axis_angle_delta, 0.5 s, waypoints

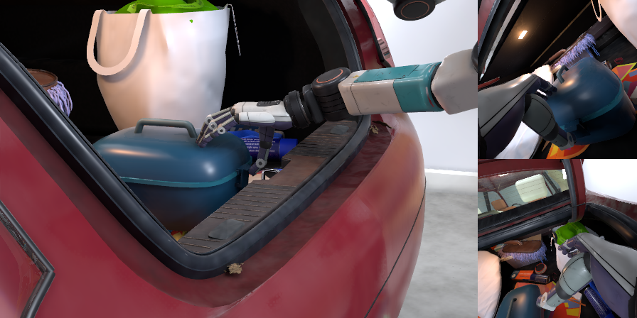R 638 100 439, 40 70 -59, 87 -48 1, 93, tips 15 -10 122, 21 103 119, 4 105 123, -13 105 119, -28 101 98. L 567 393 134, 51 14 -85, -82 -21 -53, 92, tips 15 4 122, 21 -101 120, 4 -104 122, -13 -98 119, -28 -95 102. Camera 36 1575 483, 38 -88 -27, -92 -39 -3

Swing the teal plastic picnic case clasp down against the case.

right position: 0.1 0.1 0.0
left position: -0.2 -0.1 -0.7; rotation: -0.31 0.92 0.23 1.2; gripper: 3.9; thumb: 0.2 -3.8 -0.3; index: -0.1 1.7 0.4; middle: 0.1 1.3 0.2; ring: 0.0 0.0 0.0; little: 0.0 -0.2 -0.1
